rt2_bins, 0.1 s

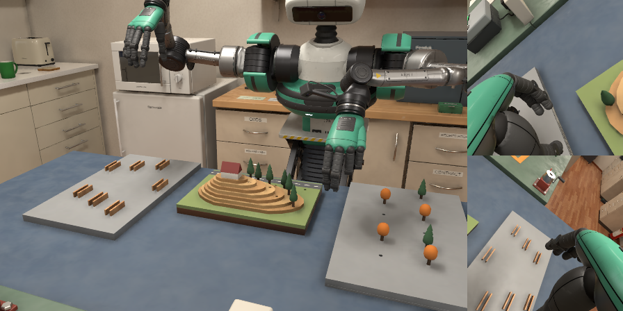R 431 -392 323, 0 0 -100, 100 0 0, 96, tips 15 -12 123, 21 106 124, 4 106 125, -13 107 122, -28 104 102. L 566 111 106, 1 -1 -100, -100 1 -1, 42, tips 15 -18 124, 24 -75 125, 6 -76 126, -10 -40 66, -21 -39 59. Base. Camera 1365 199 453, -87 -34 -35, -36 93 -2

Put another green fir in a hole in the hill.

0 128 128 128 128 128 128 0 128 128 128 128 128 128 128 128 128 128 128 128 128 128 128 133 142 127 128 128 114 144 128 128 128 128 128 128 128 128 128 128 128 128 128 128 128 128 128 128
